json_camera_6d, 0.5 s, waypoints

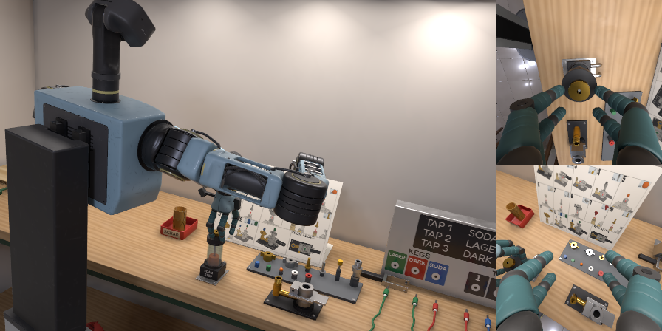R 128 116 1531, -13 51 85, 99 8 10, 72, tips 19 -44 131, 19 44 131, -19 44 131, -19 -44 131. L -80 204 1574, -11 94 33, 43 -25 87, 41, tips 18 29 131, 19 -28 131, -19 -28 131, -19 28 131. Base. Camera 1730, 11 -94 -33
{"right": {"position": [0.128, 0.116, 1.531], "rotation": [0.019, -0.859, 0.511, 0.992, 0.082, 0.100], "gripper": 0.072, "thumb": [0.019, -0.044, 0.131], "index": [0.019, 0.044, 0.131], "middle": [-0.019, 0.044, 0.131], "ring": [-0.019, -0.044, 0.131]}, "left": {"position": [-0.080, 0.204, 1.574], "rotation": [-0.895, -0.239, 0.378, 0.432, -0.248, 0.867], "gripper": 0.041, "thumb": [0.018, 0.029, 0.131], "index": [0.019, -0.028, 0.131], "middle": [-0.019, -0.028, 0.131], "ring": [-0.019, 0.028, 0.131]}, "base": [0.000, 0.000, 0.000]}

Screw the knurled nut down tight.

{"right": {"position": [0.128, 0.116, 1.532], "rotation": [0.019, -0.859, 0.511, 0.992, 0.082, 0.100], "gripper": 0.072, "thumb": [0.019, -0.044, 0.131], "index": [0.019, 0.044, 0.131], "middle": [-0.019, 0.045, 0.131], "ring": [-0.019, -0.045, 0.131]}, "left": {"position": [-0.084, 0.197, 1.595], "rotation": [-0.660, 0.180, -0.729, -0.743, -0.300, 0.598], "gripper": 0.041, "thumb": [0.018, 0.029, 0.131], "index": [0.019, -0.028, 0.131], "middle": [-0.019, -0.028, 0.131], "ring": [-0.019, 0.028, 0.131]}, "base": [0.000, 0.000, 0.000]}
